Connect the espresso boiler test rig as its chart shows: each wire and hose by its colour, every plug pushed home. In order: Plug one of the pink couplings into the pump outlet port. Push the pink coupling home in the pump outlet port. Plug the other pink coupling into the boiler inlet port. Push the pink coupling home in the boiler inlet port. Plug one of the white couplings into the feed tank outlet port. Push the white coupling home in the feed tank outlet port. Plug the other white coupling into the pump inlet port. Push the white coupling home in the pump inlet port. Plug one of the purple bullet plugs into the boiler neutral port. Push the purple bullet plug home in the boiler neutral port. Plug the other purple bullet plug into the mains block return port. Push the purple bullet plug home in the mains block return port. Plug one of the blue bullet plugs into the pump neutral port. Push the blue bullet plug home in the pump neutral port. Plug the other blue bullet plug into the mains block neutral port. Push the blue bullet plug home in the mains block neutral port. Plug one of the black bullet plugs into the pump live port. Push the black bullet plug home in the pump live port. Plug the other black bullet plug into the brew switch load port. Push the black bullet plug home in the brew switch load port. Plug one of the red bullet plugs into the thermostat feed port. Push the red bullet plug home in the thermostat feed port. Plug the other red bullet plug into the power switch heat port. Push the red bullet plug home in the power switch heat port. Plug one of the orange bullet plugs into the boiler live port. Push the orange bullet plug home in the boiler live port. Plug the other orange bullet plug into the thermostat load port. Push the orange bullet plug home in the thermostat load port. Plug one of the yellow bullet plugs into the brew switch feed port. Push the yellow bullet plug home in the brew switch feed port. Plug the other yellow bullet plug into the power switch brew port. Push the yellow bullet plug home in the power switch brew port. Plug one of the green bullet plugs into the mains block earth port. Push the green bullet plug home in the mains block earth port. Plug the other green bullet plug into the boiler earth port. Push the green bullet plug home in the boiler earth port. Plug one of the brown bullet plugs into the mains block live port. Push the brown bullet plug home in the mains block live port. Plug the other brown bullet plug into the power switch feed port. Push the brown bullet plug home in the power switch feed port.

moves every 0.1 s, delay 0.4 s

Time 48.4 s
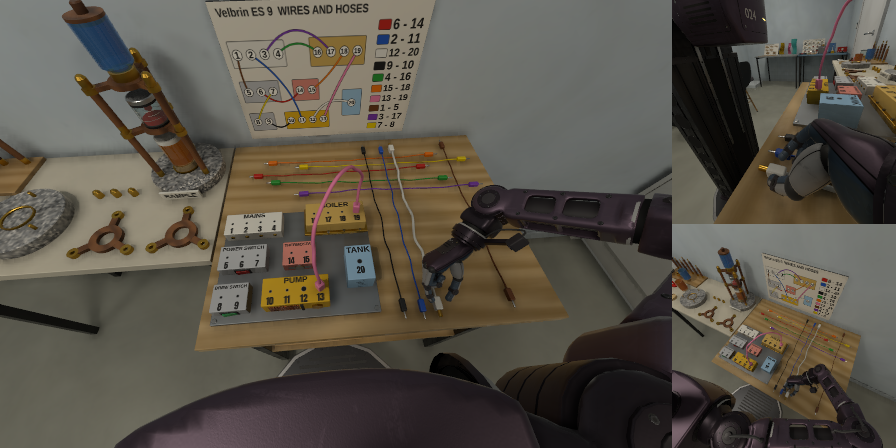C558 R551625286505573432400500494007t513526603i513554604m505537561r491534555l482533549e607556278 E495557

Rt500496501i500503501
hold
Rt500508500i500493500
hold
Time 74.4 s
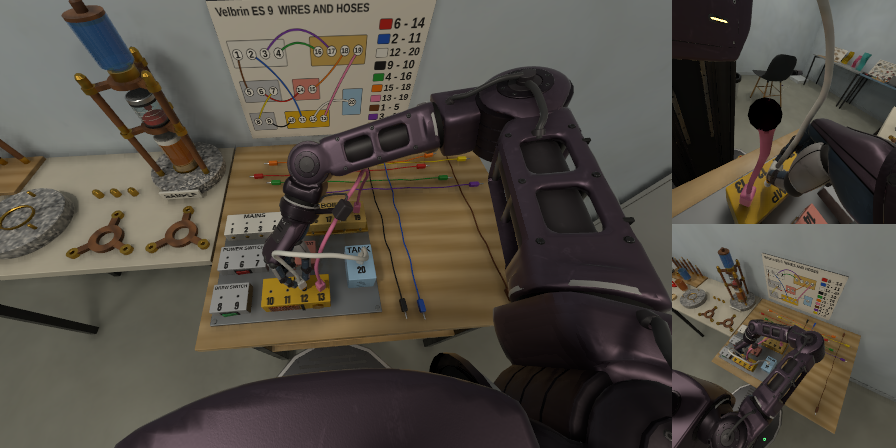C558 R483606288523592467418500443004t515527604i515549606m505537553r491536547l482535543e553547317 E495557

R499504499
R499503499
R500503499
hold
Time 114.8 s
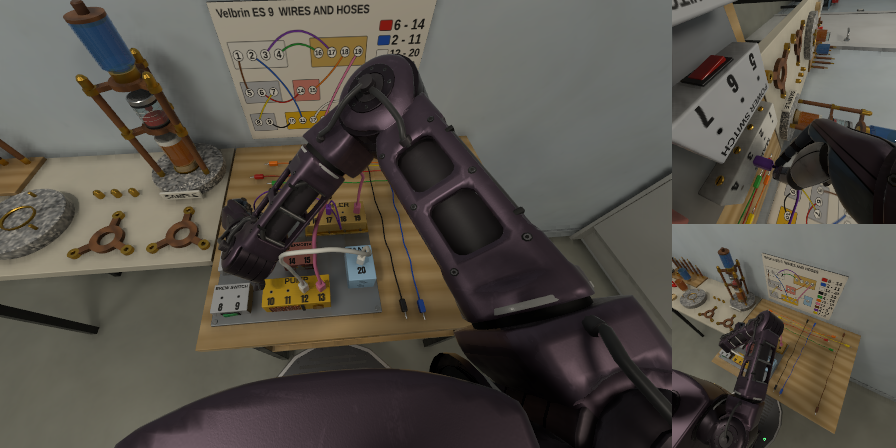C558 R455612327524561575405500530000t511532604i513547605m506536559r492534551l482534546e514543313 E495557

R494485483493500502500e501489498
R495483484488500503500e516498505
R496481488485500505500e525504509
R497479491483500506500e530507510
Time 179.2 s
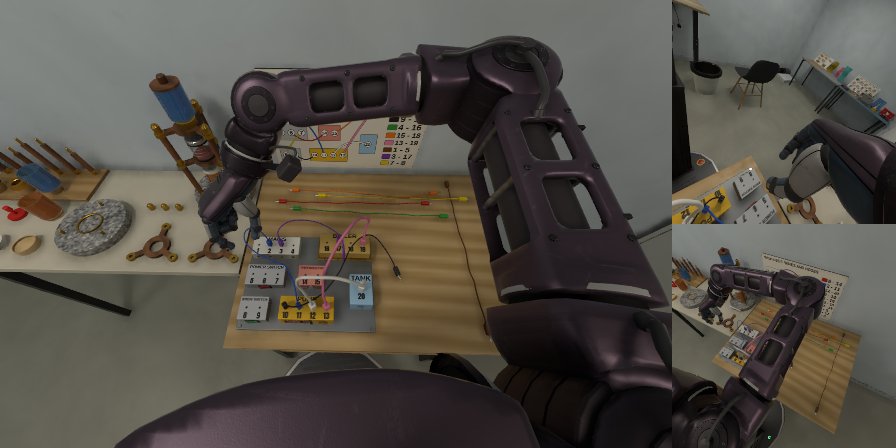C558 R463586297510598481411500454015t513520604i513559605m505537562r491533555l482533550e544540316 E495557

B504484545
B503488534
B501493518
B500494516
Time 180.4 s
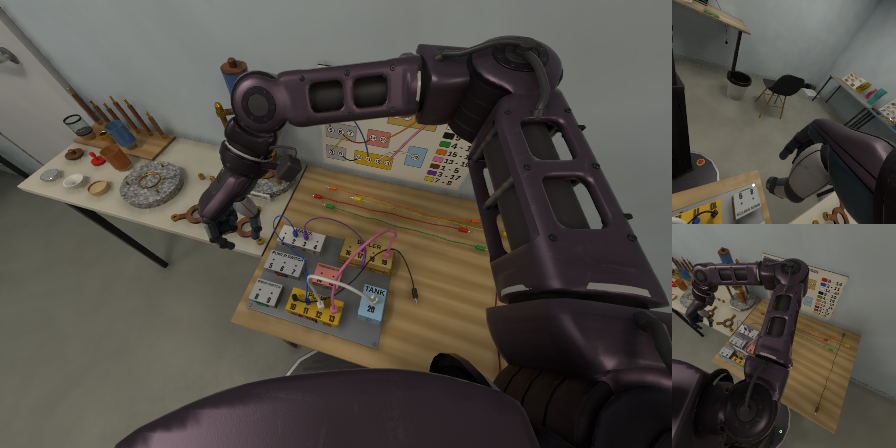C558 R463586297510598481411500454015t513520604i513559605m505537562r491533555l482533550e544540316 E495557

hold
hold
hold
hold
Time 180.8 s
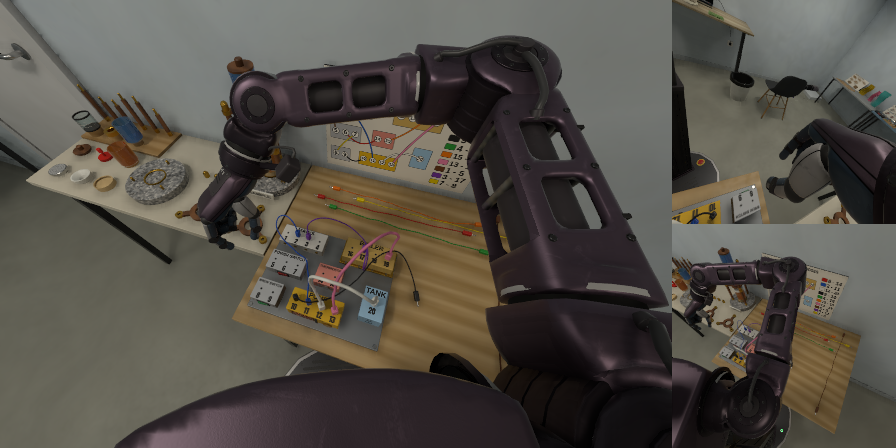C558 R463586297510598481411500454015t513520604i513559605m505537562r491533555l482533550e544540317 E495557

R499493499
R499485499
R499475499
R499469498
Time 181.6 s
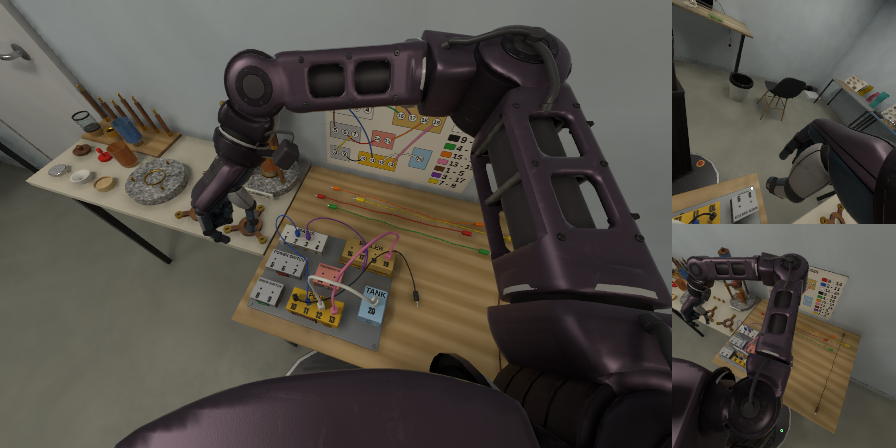C558 R463579297510598481411500454015t513520604i513559605m505537562r491533555l482533550e544537317 E495557

R499462498e497481494
R499468498e497484494
R499480499
hold
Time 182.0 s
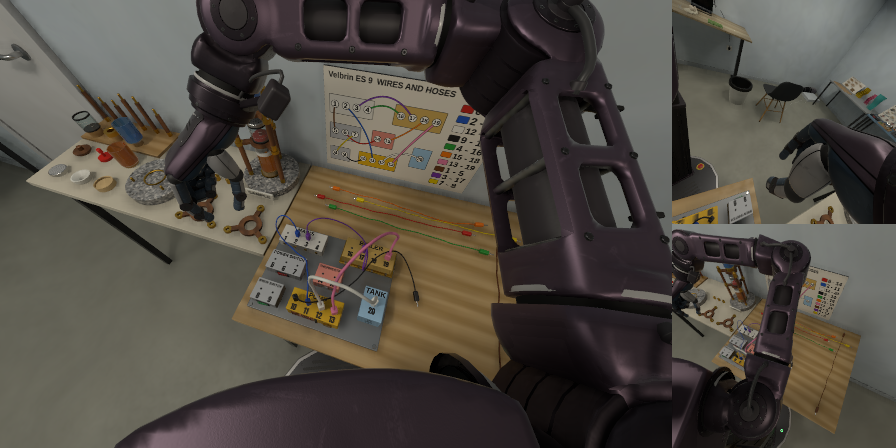C558 R463564297510598481411500454015t513520604i513559605m505537562r491533555l482533550e544530315 E495557

hold
hold
hold
hold
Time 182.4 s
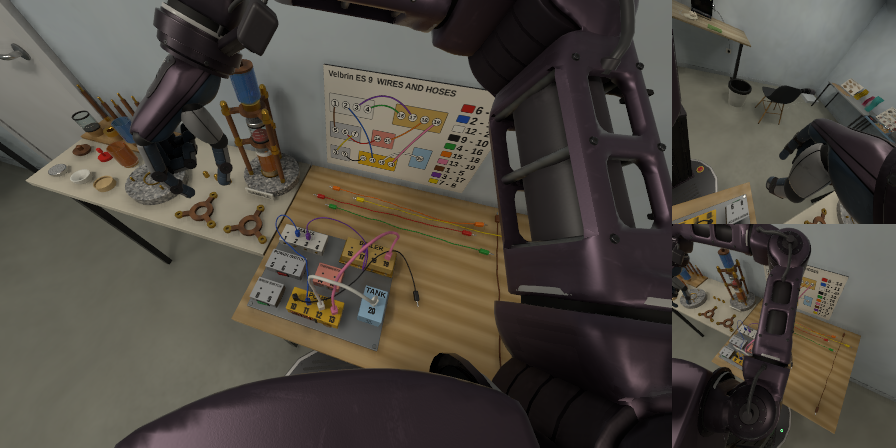C558 R463553297510598481411500454015t513520604i513559605m505537562r491533555l482533550e543523313 E495557

R501500500
R506503505500501499500
R516508514500503498500e515502500
R529515524500505496500e527502498
R545521532500508495500e539504496
R559528536499509494500e549506492
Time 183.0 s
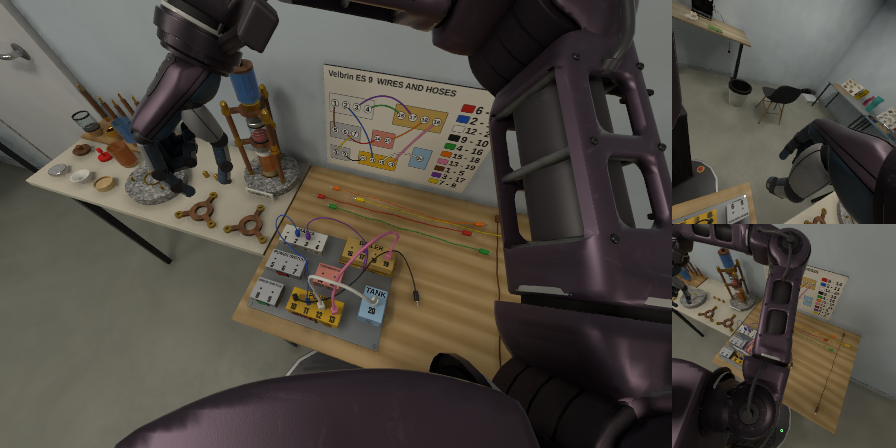C558 R463553297510598481411500454015t513520604i513559605m505537562r491533555l482533550e543523313 E495557

R572533535497510493500e556510488
R583538530495511493500e563513481
R589540520492512493500e564516475
R593543509490512494500e564517468
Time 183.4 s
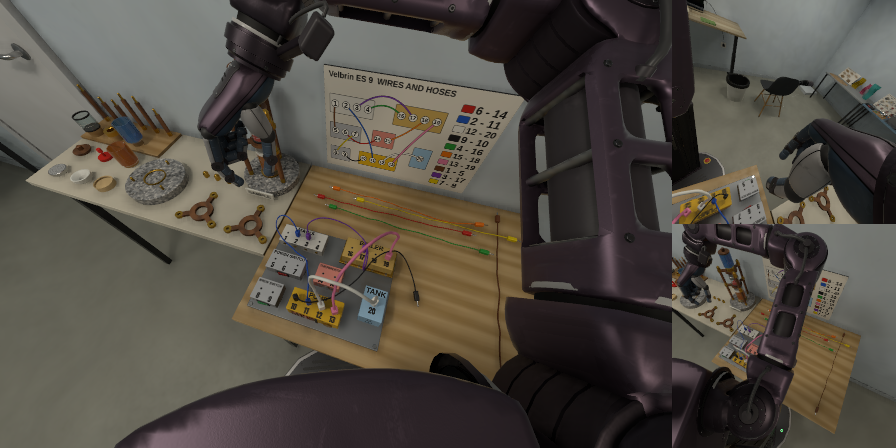C558 R476559307513597480408504461015t513520604i513559605m505537562r491533555l482533550e552524312 E495557

R590542496488512496500e560520463
R584542483487511499500e556522458
R574539473486510501500e549522456
R562534468487508502500e540522458
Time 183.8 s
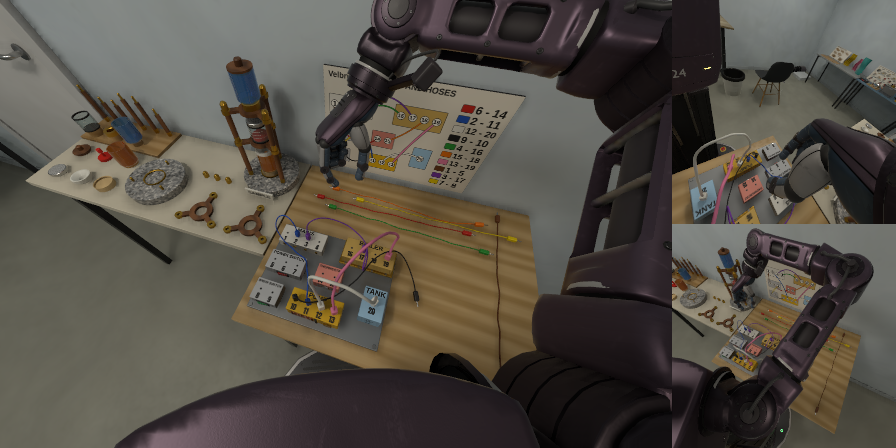C558 R508574317517594469404509475015t513520604i513559605m505537562r491533555l482533550e575529305 E495557

R548528467488507503500e532520461
R535523470490506504500e523517468
R523516476493504503500e515510476
R512509485496502502500
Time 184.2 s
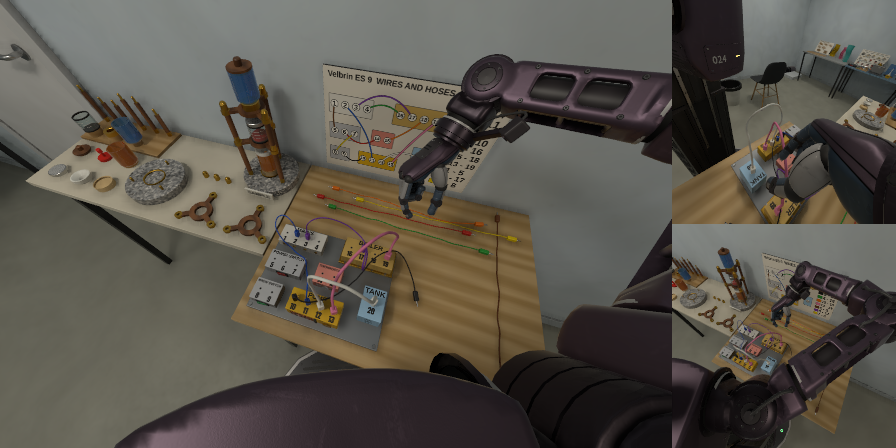C558 R539590310511587451401506488015t513520604i513559605m505537562r491533555l482533550e597537290 E495557

R504503494
R500501498499500500500
R499500500
hold
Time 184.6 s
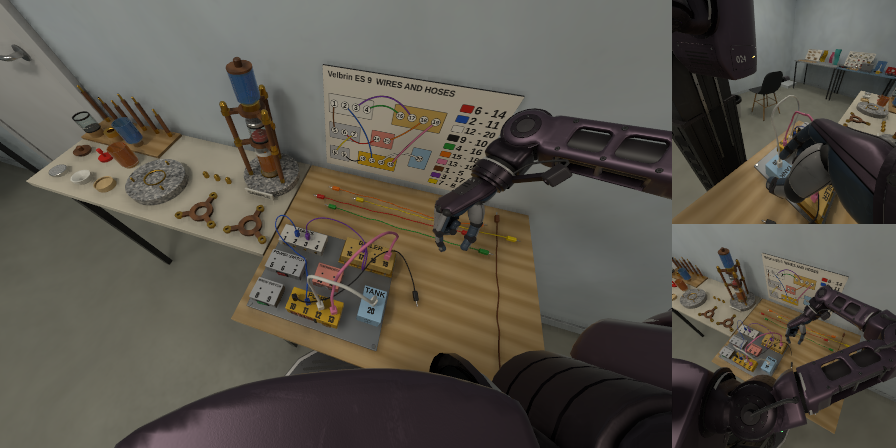C558 R551598300504581441400501495015t513520604i513559605m505537562r491533555l482533550e607544277 E495557

hold
hold
R499514500
R499529500
R499543499
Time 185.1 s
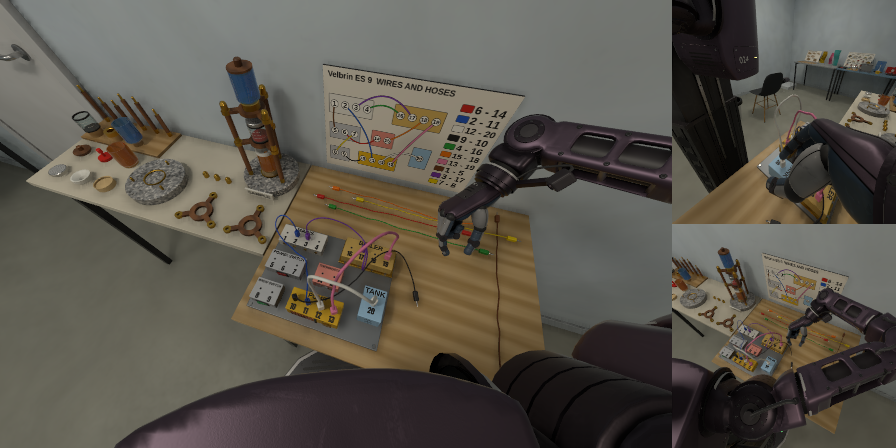C558 R553598299503580440400500495015t513520604i513559605m505537562r491533555l482533550e608544276 E495557

R499550499
R499554499
R499556500e491527513
R499555500e490529513
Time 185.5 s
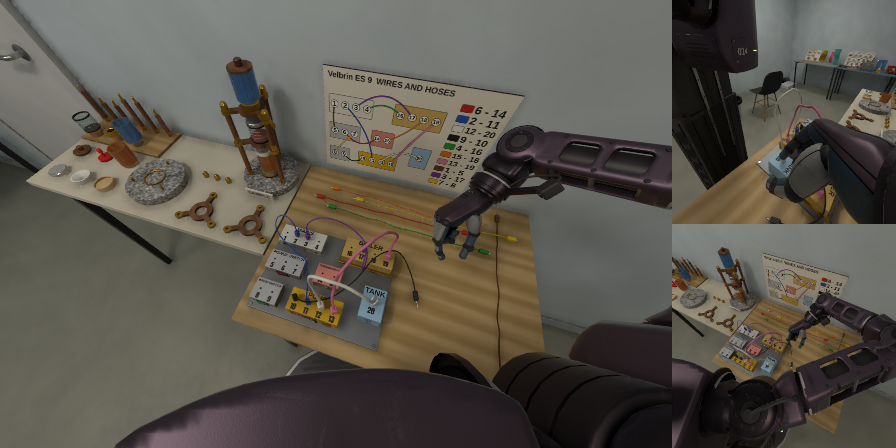C558 R553605299503580440400500495015t513520604i513559605m505537562r491533555l482533550e607546277 E495557

R499554500e488530513
R499549499e488529511
R499544499e489529507
R499537499e490524506
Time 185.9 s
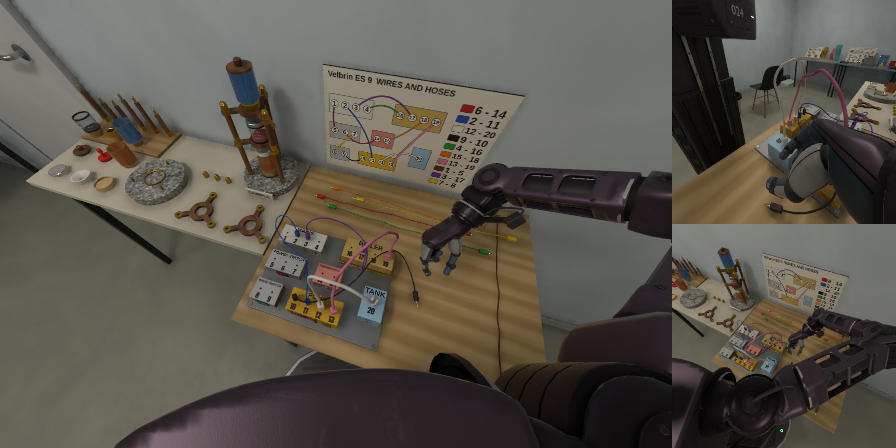C558 R552623299503579439400500495015t513520604i513559605m505537562r491533555l482533550e604553283 E495557

R500531500
R499525500
R499520499
R499511499
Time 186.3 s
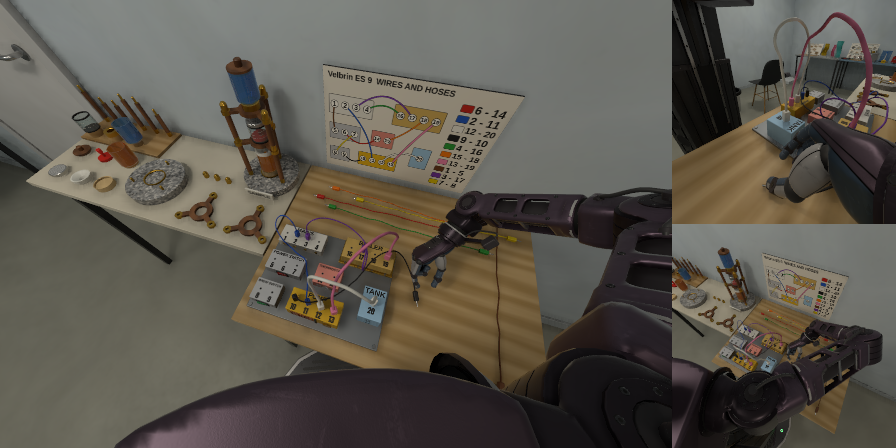C558 R552645299503579439400500495015t513520604i513559605m505537562r491533555l482533550e599565287 E495557

hold
R499500500
hold
hold
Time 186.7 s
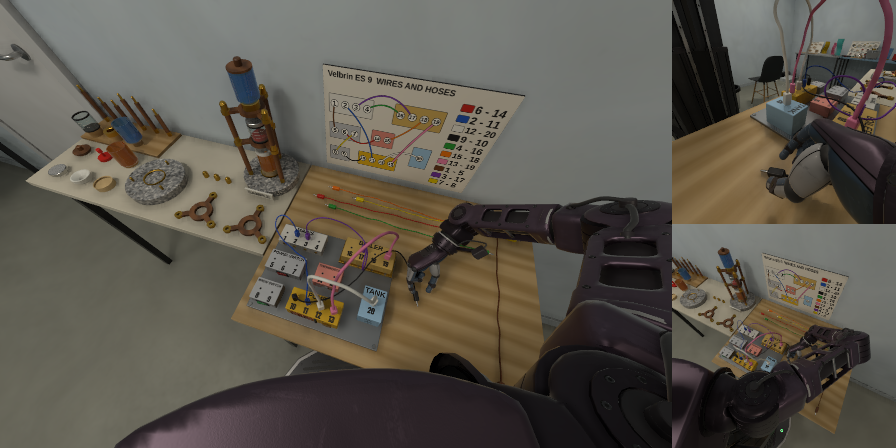C558 R552653299503580439400500495015t513520604i513559605m505537562r491533555l482533550e595572289 E495557

R495505499500497500500t500503500i500499500
R491510498500495500500t501509498i501492498m500499499r500501498l500500499
R491513498500495500500t500504500i500497500m500499500r500501500l501500500
R495512499t500497501i500502501m500500501l500500501
R499508499r500500501l500500501
hold
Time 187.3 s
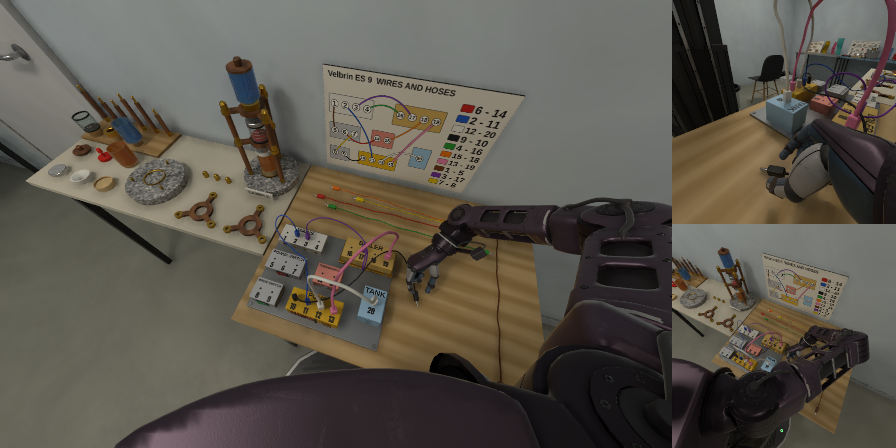C558 R552655299503580440400500494015t513521604i513559605m505537562r491533555l482533550e595573290 E495557

Rt500498500
hold
hold
Rt500506500i500495500
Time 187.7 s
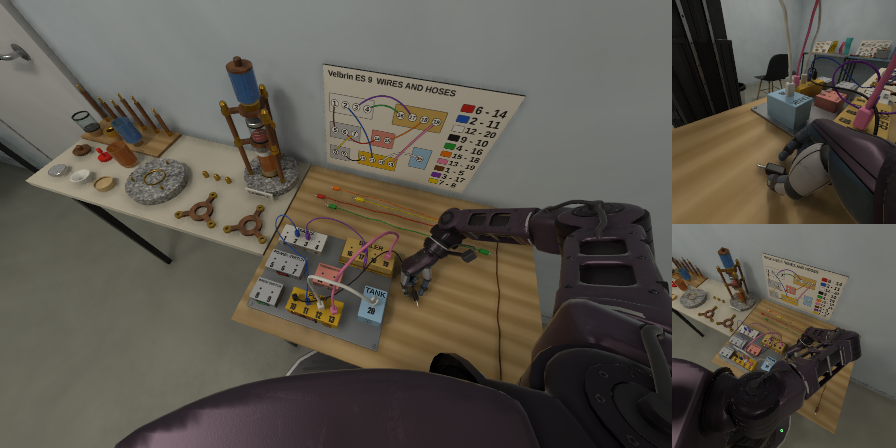C558 R550659298506580440401499490013t513522605i513558605m505537562r492534555l482533550e591577292 E495557

hold
Ri500494500
Rt500505500i500494500
Rt500505500i500494500
Rt500505500i501494500
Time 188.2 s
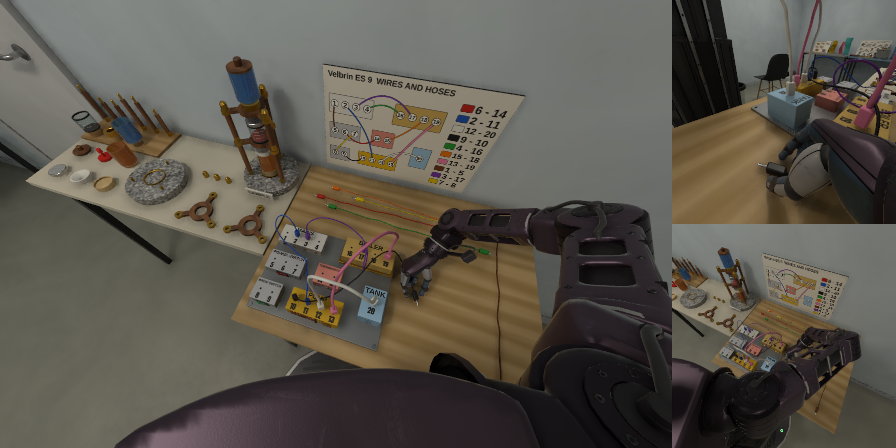C558 R550660298506580440401500490014t513521605i513558606m505537563r492534556l482533550e591577292 E495557

Rt500502499i500497499
Rt500508497i501491497m500500499r500500499l500500499
Rt501514495i502485494m500500497r500500497l500500498
Rt501518494i503483493l501500498
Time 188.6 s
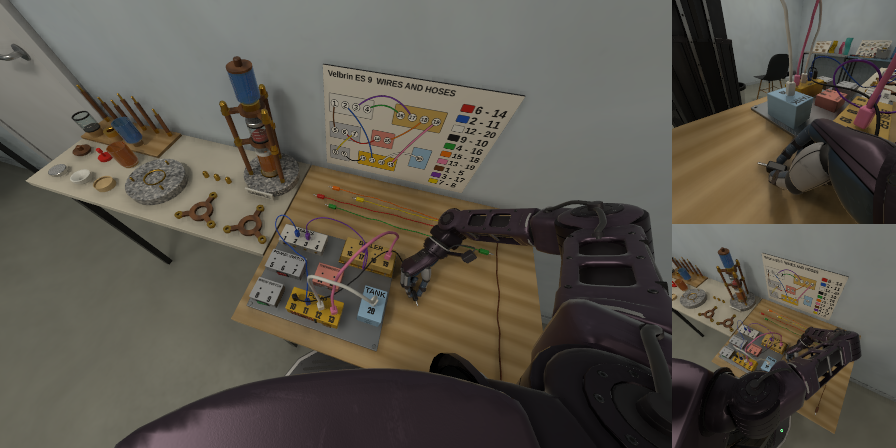C558 R550660298506580440401500490003t513528605i513550606m505537563r492534556l482533550e591577292 E495557

Rm500500497l501500498
Rm500500497r500500498l501501498
Rr500500498
Rm500500497r500500498l500500498
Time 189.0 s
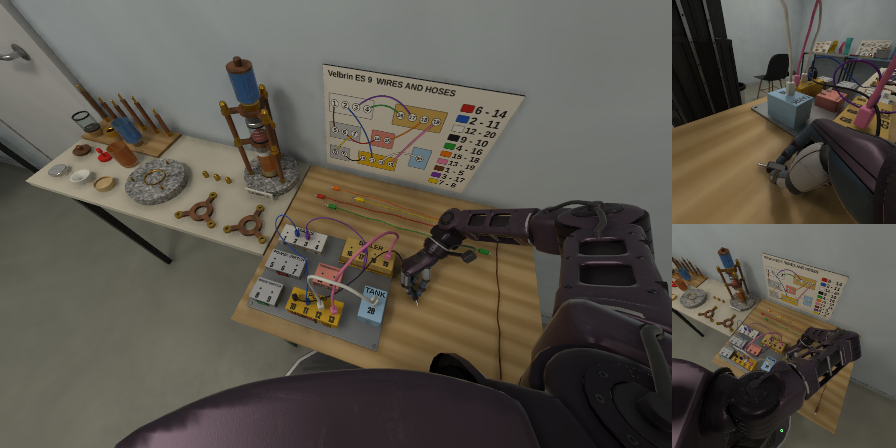C558 R550660298506580440401500490001t513529604i513548605m505537561r492534554l482533549e591577292 E495557

hold
R499498500m500500498r500500498l500500498
R499490500m500500498r500500498
R500480501501500500500
R500468503504500500500m500500498r500501498l500501498e515475494
R500459506507500500500e519468490
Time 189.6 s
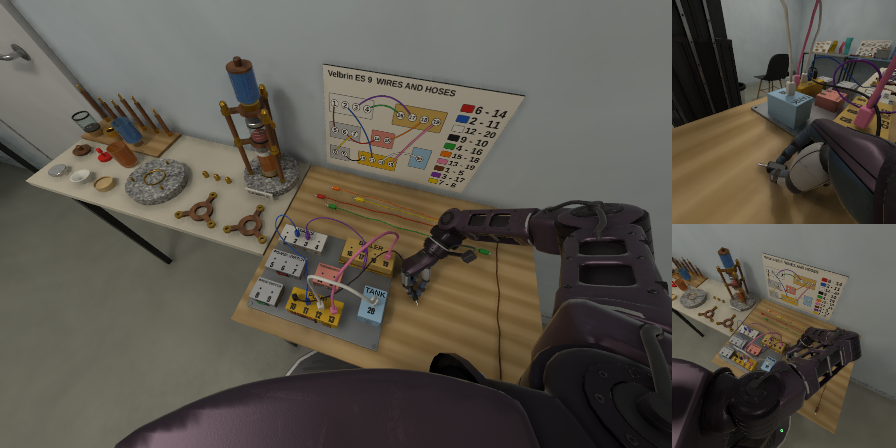C558 R550660298506580440401500490001t512529605i513548605m505537557r492534551l482533546e591577292 E495557

R501449509511500501500e523464484
R502444510512500501500e524466478
R502440512513500502500e523467475
R502439513513500502500m500501499r500501499l500501500
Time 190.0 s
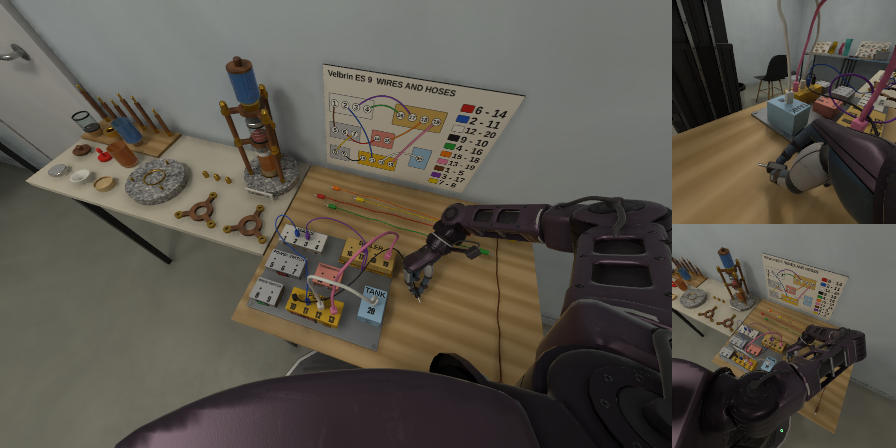C558 R550653299506581442401500490001t512529605i513548605m505537554r492534549l482534544e594572291 E495557

R502439516514500502500
R502441519514500501500
R504448527514500501500
R503457536513500501500
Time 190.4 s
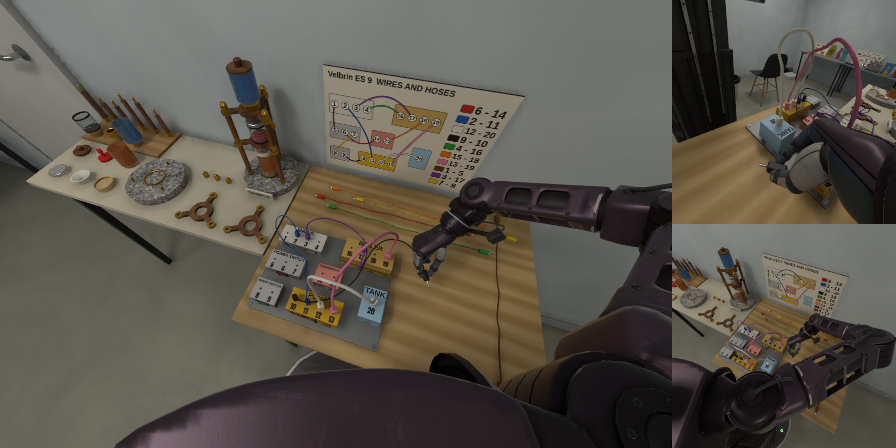C558 R551633304505589455401500490001t512529605i513548605m505537554r492535548l482534543e603559283 E495557

R494474545513500502500e491490516
R480489549513500502500e484491527
R464498545514500501500
R453500534514501501500
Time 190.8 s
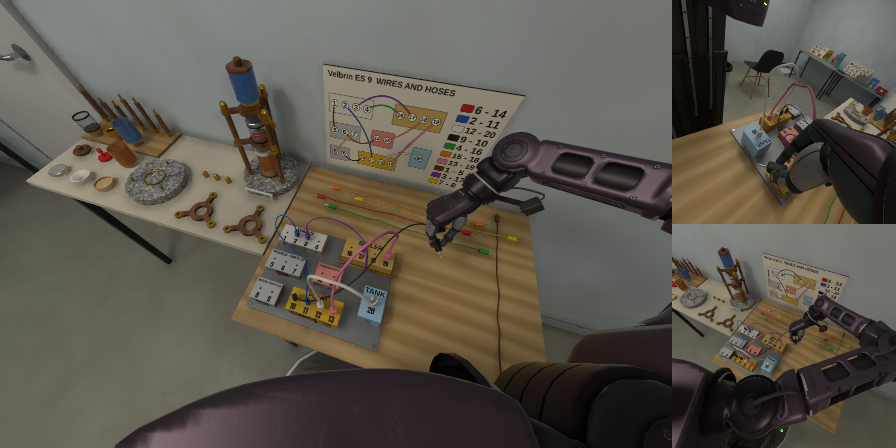C558 R552611312503596473401500490002t512529605i513548605m505538553r492536547l482535543e608551276 E495557

R444500517515500501500
R440500501515500501500
R438500487515500501500e486490515
R439500479515501502500
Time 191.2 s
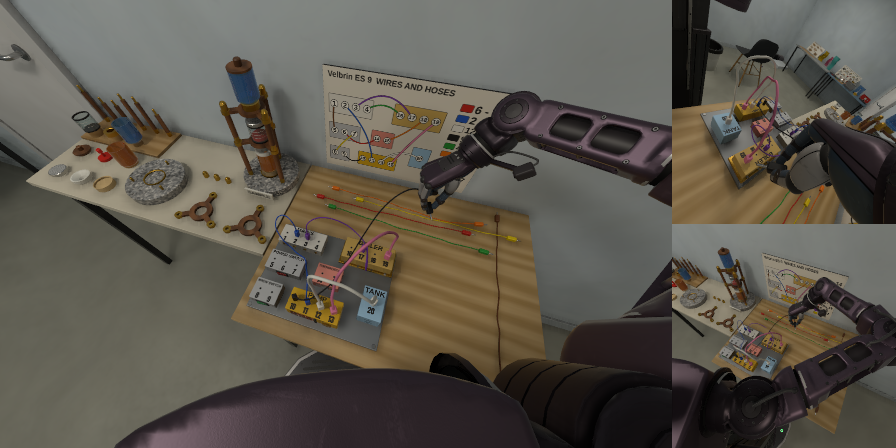C558 R547605330501599490401500490001t512529604i513548605m505538553r492536547l482535543e603547284 E495557

R441500473515501502500
R442500469515500502500
R444501465514499502500
R444501463514499502500
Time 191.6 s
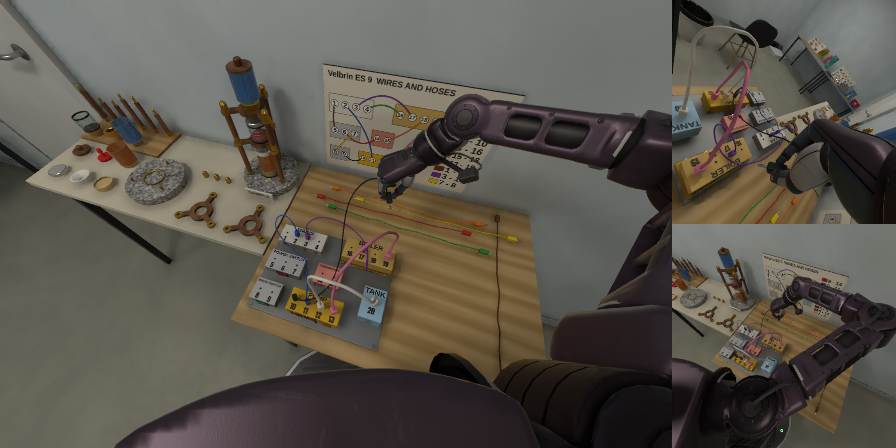C558 R525605333500600509400501490001t512529604i513548605m505538553r492536547l482535543e596546292 E495557

R445503463514500502500
R445503464514500503500t504517494
R446506465514500503500
R447510465515500503500
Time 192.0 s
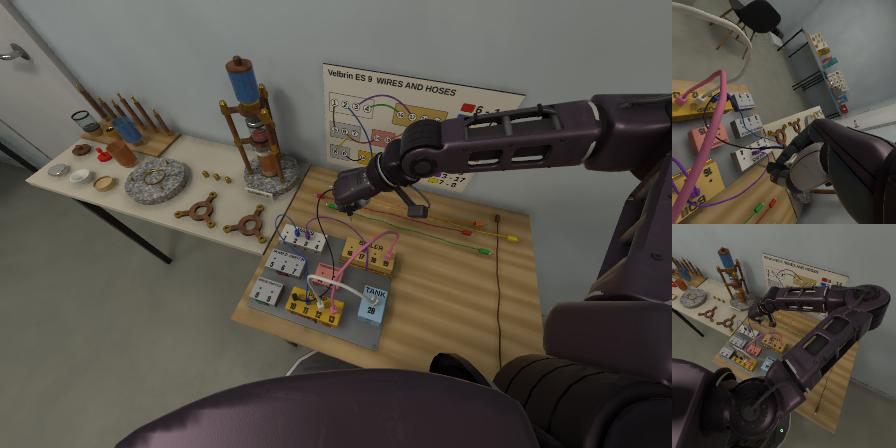C558 R504604324499596528400502491001t512529604i513548605m505538553r492536547l482535543e588540300 E495557

R449517467515501502500
R452525468514501502500
R461537473514500502500
R472547480514500501500e454552489
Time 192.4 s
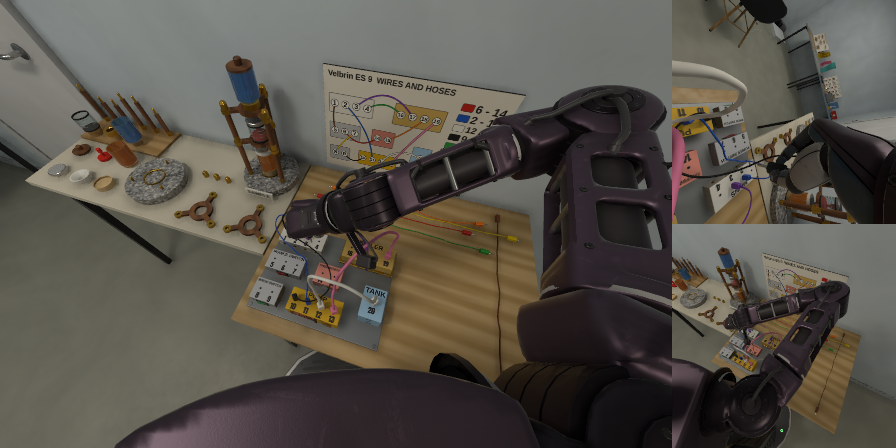C558 R483606310497589545400501490002t512529605i514548605m505538553r492536547l482535543e570550312 E495557

R483551487514500501500e474553482
R490551492513500501500e492557476
R495546495511500501500e507557472
R498540496509499500500e512551470
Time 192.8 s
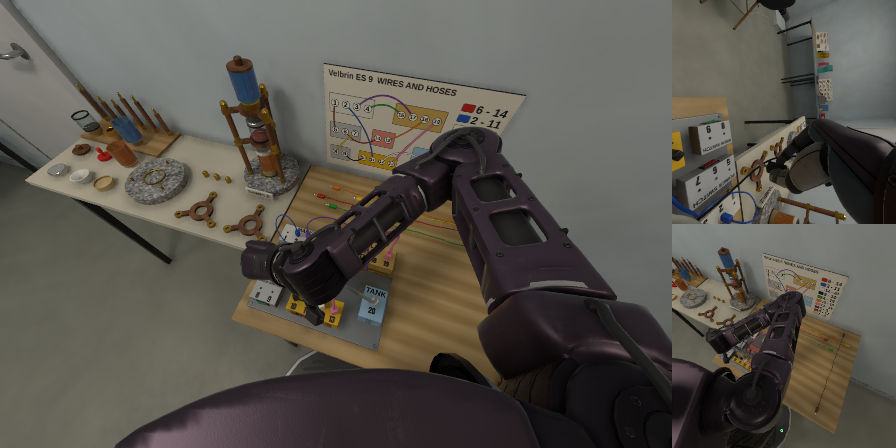C558 R466614299495579560400500492002t513529605i514548605m505538553r492536547l482535543e544568316 E495557

R499532498506499499500e513538474
R500526499e512528479
R500515500e508515487
Re504506495
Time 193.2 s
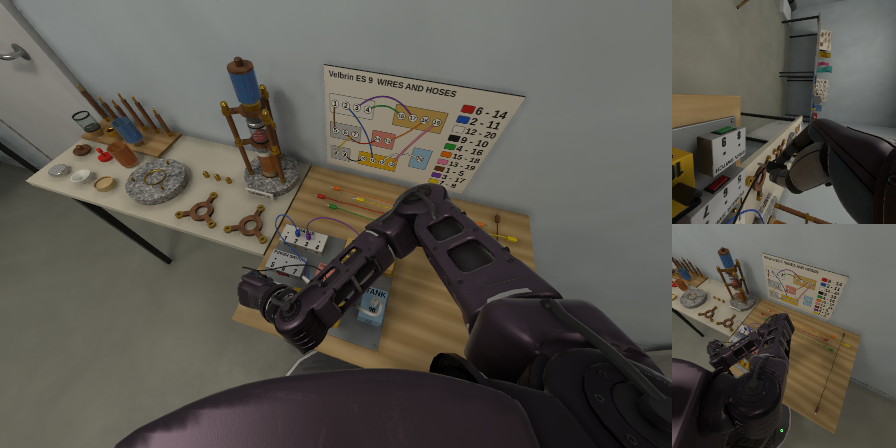C558 R460633296494568573400499492002t513529605i514548605m505538553r492536547l482535543e538590308 E495557

hold
R500501500t502517494
hold
hold
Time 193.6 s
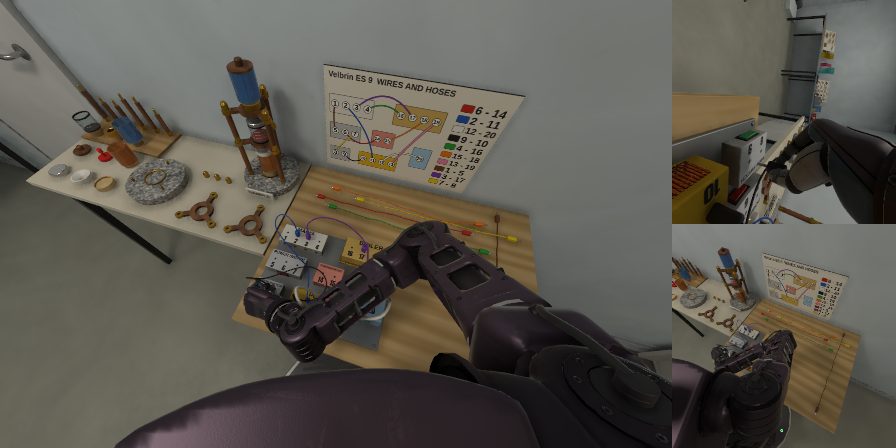C558 R460643295494565576400500492002t513529605i513548605m505538553r492536547l482535543e542601300 E495557

hold
R500501501
hold
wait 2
R498502500501500500500
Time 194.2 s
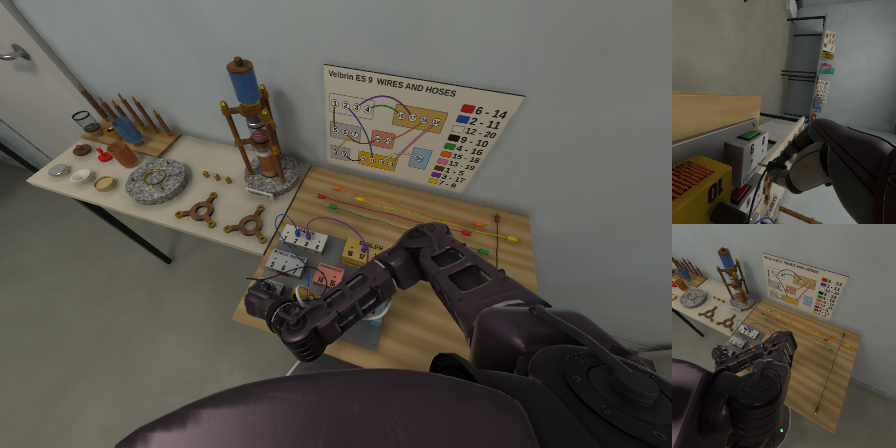C558 R460643295493565576400500491002t513529605i513548605m505538553r492536547l482535543e542602300 E495557

R497505500e501507493
R498506499e503510491
R499505499e505509491
R500504500e505508492
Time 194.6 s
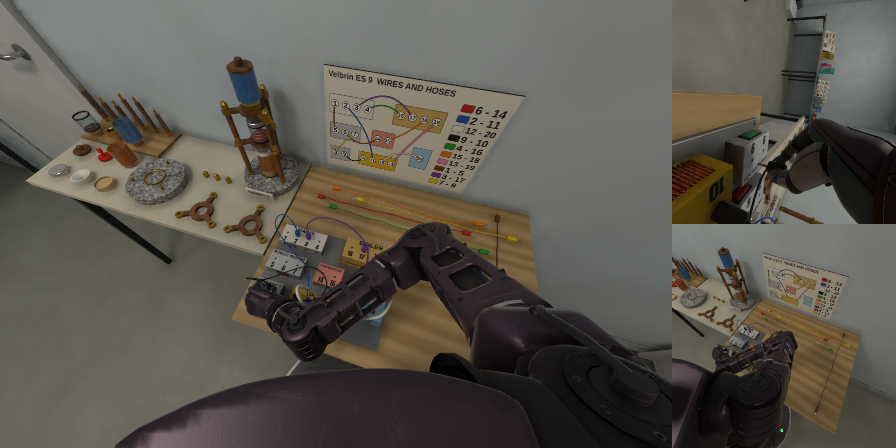C558 R460643296493565576400500491002t513529605i513548605m505538553r492536547l482535543e542602300 E495557

R499504500e505507492
R500503500e505508492
R499503500e504507493
Re503505495
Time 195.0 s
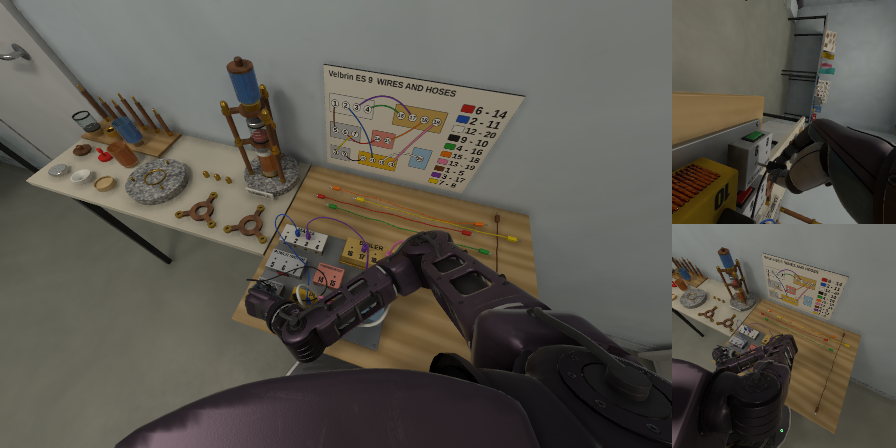C558 R459645296493564577400500491002t513529605i513548605m505538553r492536547l482535543e543604297 E495557

hold
hold
hold
R500501501t502519493i503481492
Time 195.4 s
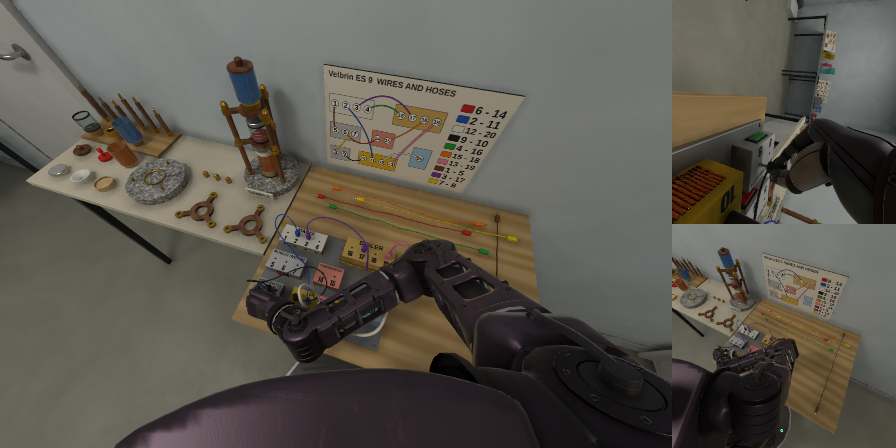C558 R459646296493564577400500491001t512529605i513548605m505538553r492536547l482535543e545607294 E495557

R501502501
R501504501t503519493i503480492
R502506501
R502507501
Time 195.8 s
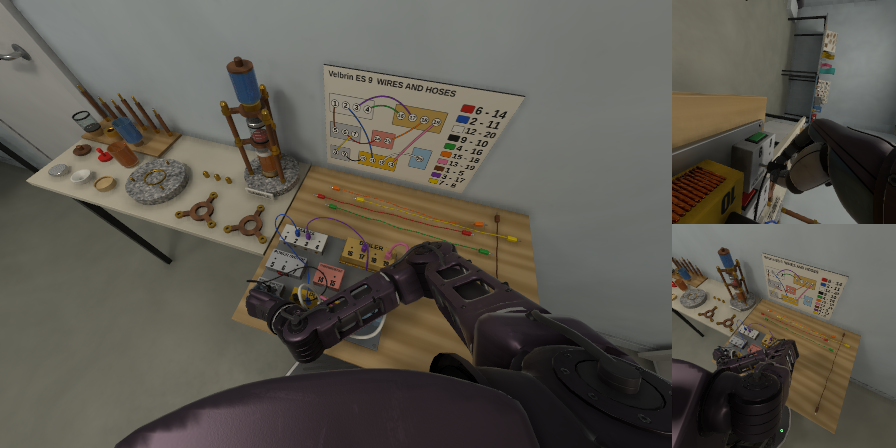C558 R459646296493564577400500491001t512530604i514548606m505538553r492536547l482535543e545608294 E495557

R502507501
hold
hold
Rt507517494
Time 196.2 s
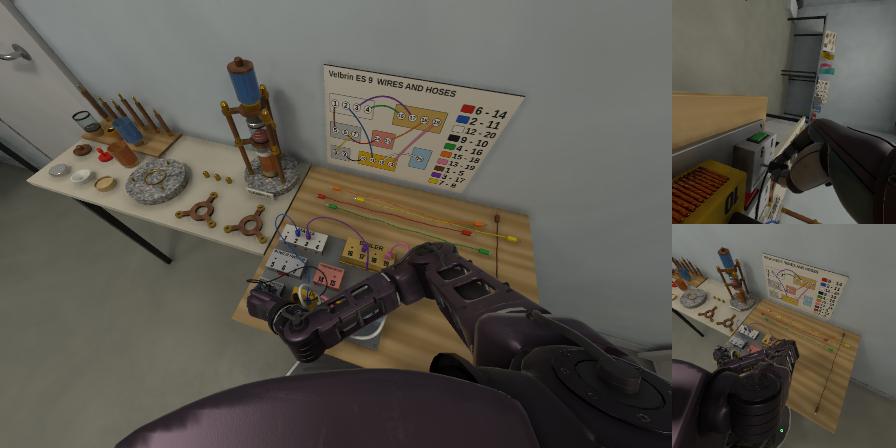C558 R460647296493564577400500491000t511531604i513549606m505538553r492536547l482535543e546608294 E495557

hold
hold
R502504501t507519493i504477490
R503505501
hold
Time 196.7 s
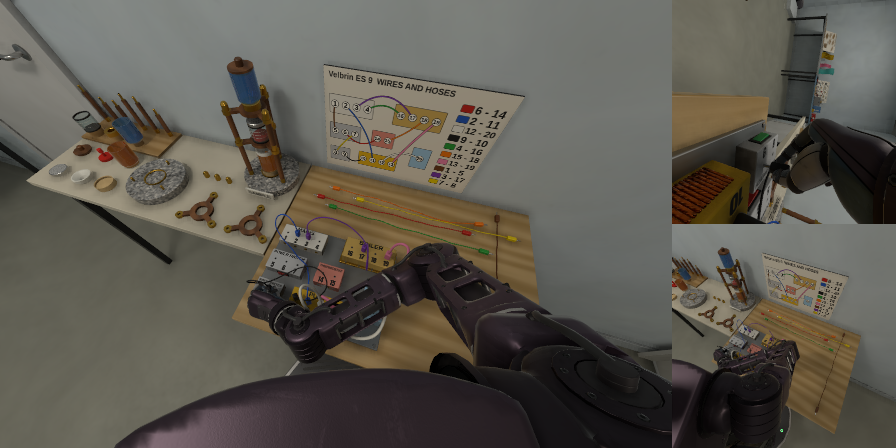C558 R460648296493564577400499491000t509531604i513550606m505538553r492536547l482535543e546608293 E495557

R502504502
hold
hold
R501503501t503510497i501488496
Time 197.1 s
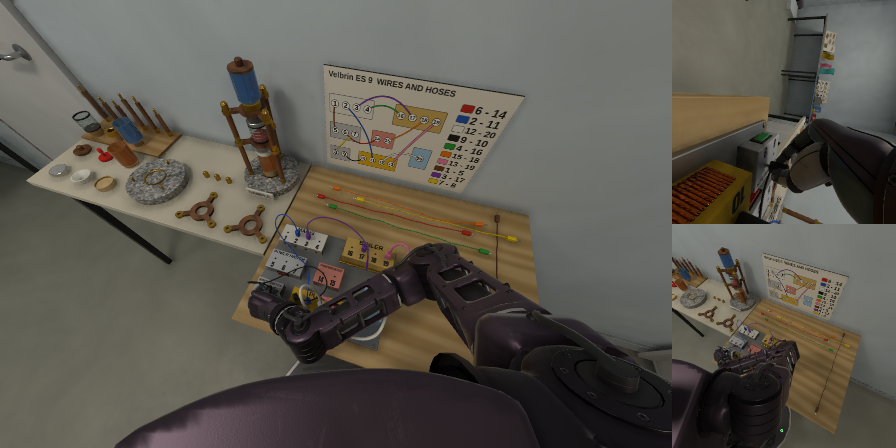C558 R460648296493564577400500491000t511531604i514550606m505538553r492536547l482535543e546608293 E495557

R501502501t499500500i500499500
R500501501t500498500i500502500
R500500501t500496500i500504500
R499499500t501494500i500505499m500500502r500500501l500500501
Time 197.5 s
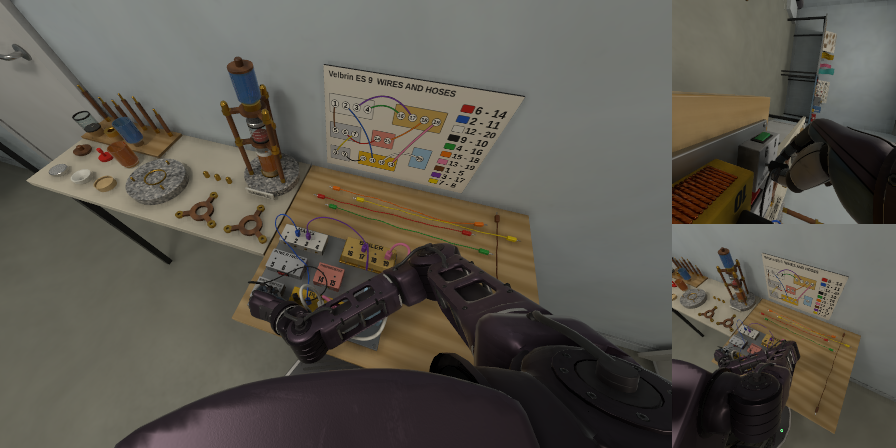C558 R460648296493564577400499491000t512531604i514550606m505538553r492536547l482535543e547608293 E495557

R498497500i499504499m500499505r500497503l501498504
R498491500t501498500i499501499m500498506r500498505l500499503
R498484502t501506500i500494500m500499508r500499507l501498506
R498484502i500495500
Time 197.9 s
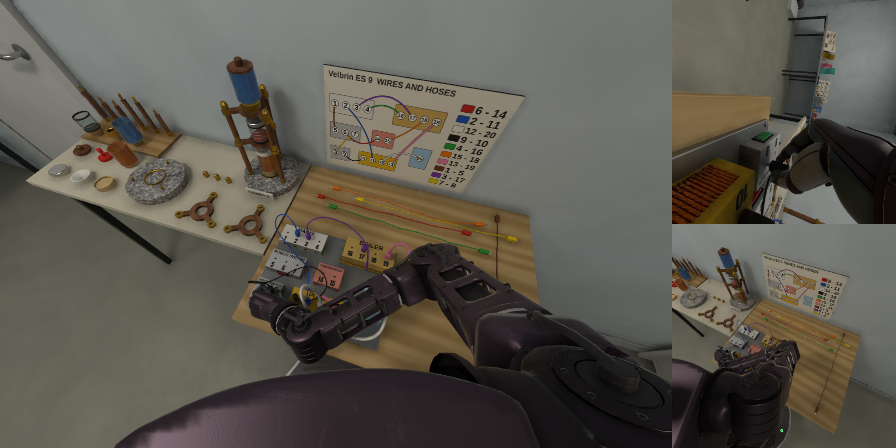C558 R461648296493564577400500491004t511529605i514552607m505538553r492536547l482535543e546608293 E495557

R498488501t500506500i500494500
R499494500t500505500i500493500l500500501
Rt500505500
Rt500505500i501493499
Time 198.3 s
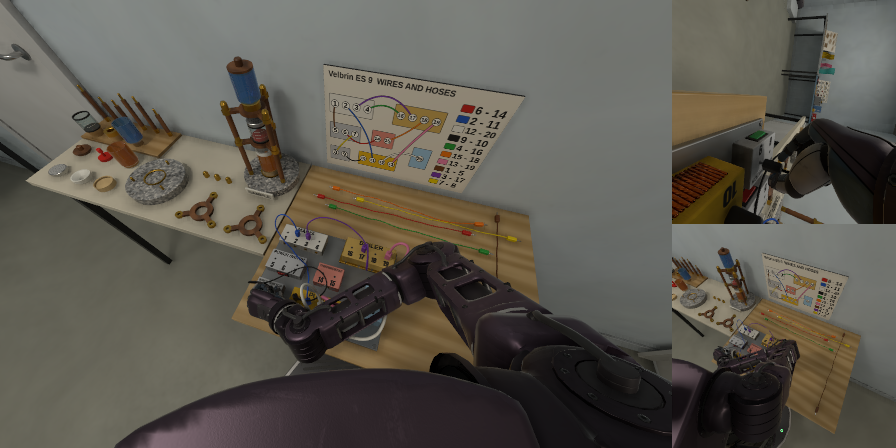C558 R460645296493564576400500491008t512525605i513554606m506536559r492533552l482534547e546607294 E495557

R499501500t500506500i501492498
R499503500t500507499
R499505500t500508498
R500506500t502515494i503484494m500500498r500500499l500500499e499500500
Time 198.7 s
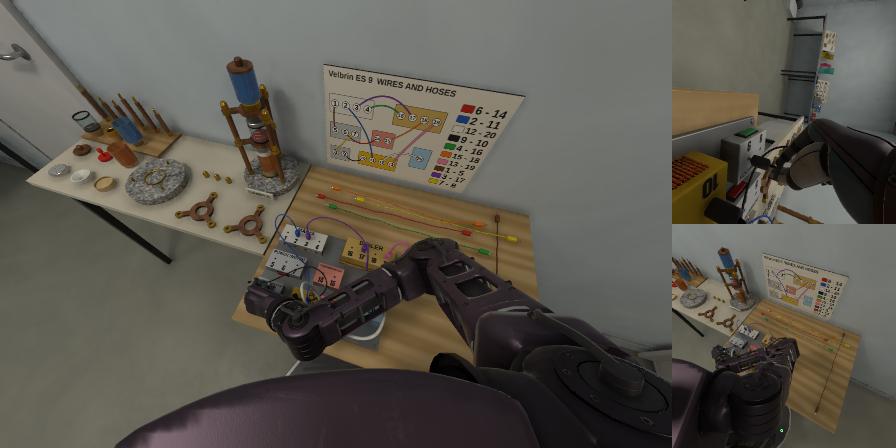C558 R460642296493564577400500491000t513532605i513547606m506537563r492534555l482533550e546607295 E495557

R500507500t503522490i505477490m500500497r500500497l500500498
R501508500t504524489i505475488
R501508500m500500497l501500498
R501509500r500500498l501501498
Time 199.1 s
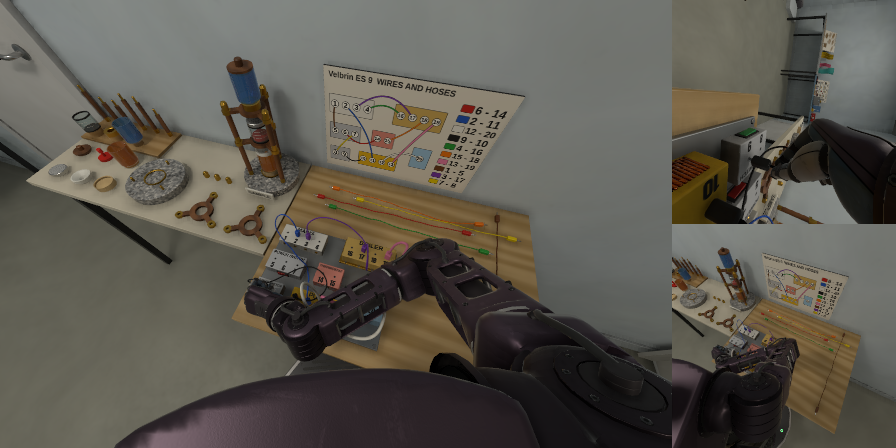C558 R460642296493564577400500491000t512534606i513546606m506537563r492534555l482533550e546607295 E495557

R501509500m500500497r500500498
R502510500r500500498l500500498
R502511500m500500497r500500498l500500498
Rr500500498
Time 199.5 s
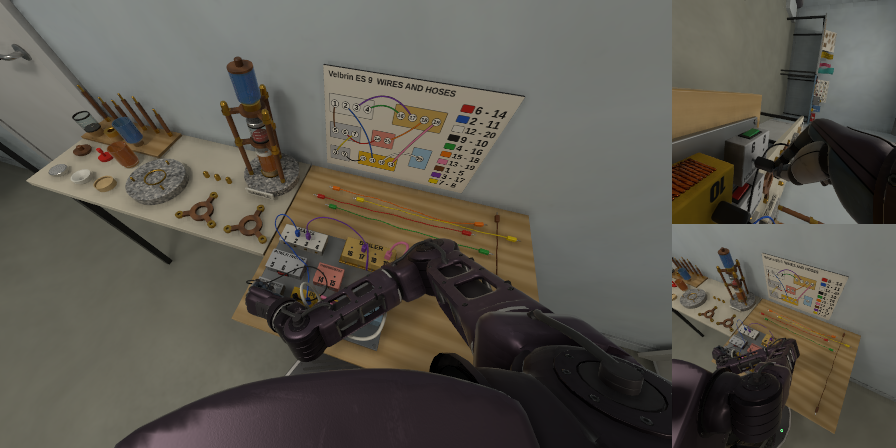C558 R460643296493563577400500491000t510536605i514545606m506537559r492534552l482533548e546607295 E495557

Rm500500498r500501498l500500498
Rm500500498
Rl500501499
Rm500501498r499501499l500501499
